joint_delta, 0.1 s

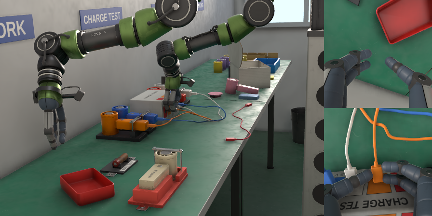R joints -12 0 73 -38 -83 -69, 430 -210 840, 3 2 -100, 0 100 2, 14, tips 0 -17 128, 12 14 130, -12 14 130. L joints 14 20 59 -40 -86 -79, 534 409 917, -1 -1 -100, -34 94 0, 24, tips 0 21 146, 12 -20 146, -12 -21 147. Torso joints 835. Base. Camera -116 1325 1263, 35 -91 -24, -94 -35 -5

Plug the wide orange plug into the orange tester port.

R498502500504488505504t500499500i500502500m500503500 L500500499500500500501t500499500i500500501m500500500 B500500500
